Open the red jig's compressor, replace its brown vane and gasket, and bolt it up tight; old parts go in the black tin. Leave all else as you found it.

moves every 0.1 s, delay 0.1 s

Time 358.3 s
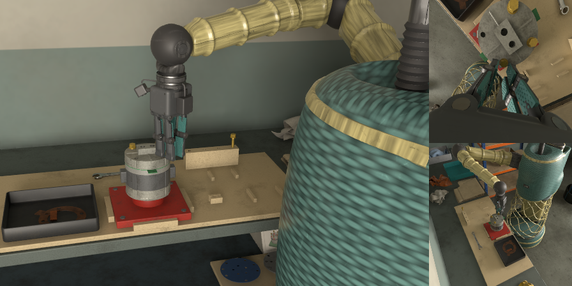C523 R477621517500600499552501585019e579549582

R501500509501451499500
R499500509501451499500
R499500505500473500488
R500500497500513500500e500499500
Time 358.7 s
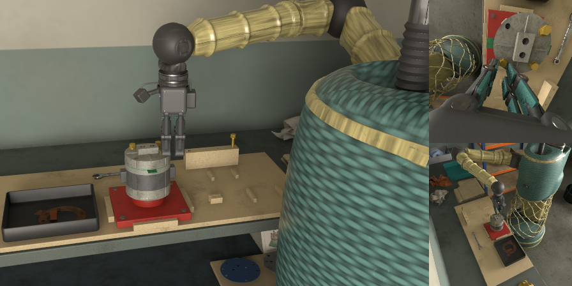C523 R478621521500600500479500598019e581555584

R501500491500540500500
R499500491500549500500
R497500491499550500500e495486495
R496500492499550500500e494488495
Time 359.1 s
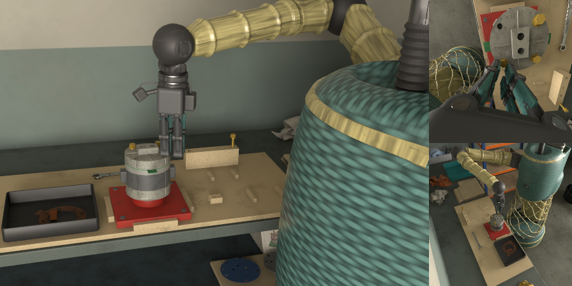C523 R478621519500600500522500598012e580552583

R494500493500549500500e492486494
R493500494500549500500e492485493
R492500495499550500500e492484492
R491500496499551500500e492484492
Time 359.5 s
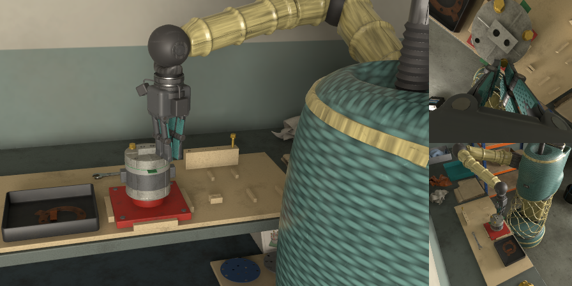C523 R476622516500600500583500556012e577546580

R490500498500551500500e492484492
R491500500500549501510e494484492
R496500500500520501507e498494497
R504500499500478500500e503507504
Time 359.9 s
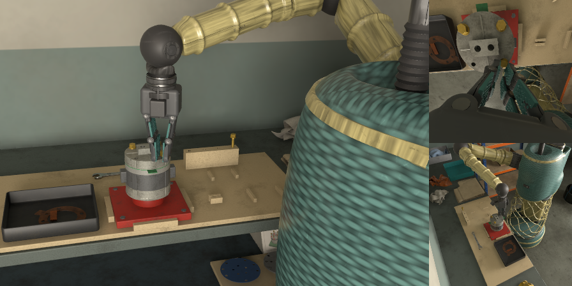C523 R472622515500600500598500483012e573538576

R509500500500455500500e507515508
R510499502501450501500e510517509
R509500503501449500500e508517508
R507500504500450500500e508516507
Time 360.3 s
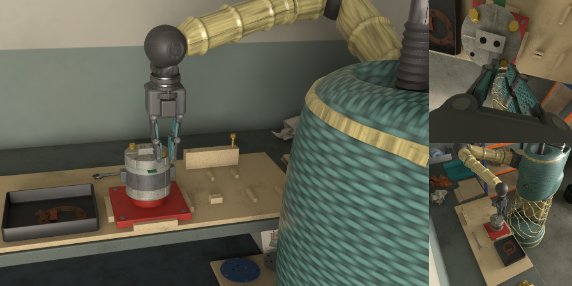C523 R475622515500600500594500533019e576543579

R506501506500451500500e508516507
R506500507501451500500e508515507
R504500508501451500500e507514506
R502500509500451500500e505515505
